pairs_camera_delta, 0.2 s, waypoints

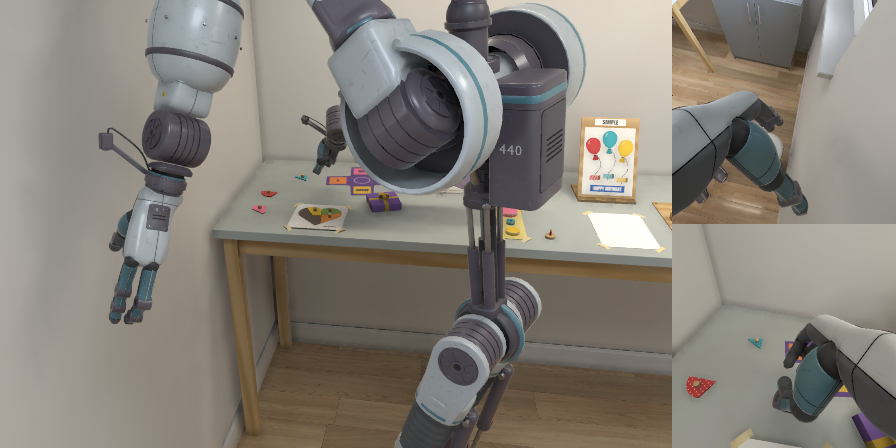R -51 -169 1880, -36 78 52, 31 -43 85, 6, tips 25 39 133, 27 78 135, 9 54 93. L -358 89 979, -55 62 56, -28 -77 58, 119, tips 21 14 152, 30 -130 154, 6 -130 154. Base. Camera 788, -2 -89 -45

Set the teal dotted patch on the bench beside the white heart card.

R: position x=+7 y=-25 z=+51 rotation rx=+0.2 ry=-8.2 rz=-2.6 grip=+1 thumb thumb_x=+0 thumb_y=+0 thumb_z=+0 index index_x=+0 index_y=+0 index_z=+0 middle middle_x=+0 middle_y=+0 middle_z=+0 | L: position x=+0 y=+0 z=+0 rotation rx=+0.0 ry=-0.1 rz=+0.0 | base forward=+0 left=+0 turn_left=+0.0
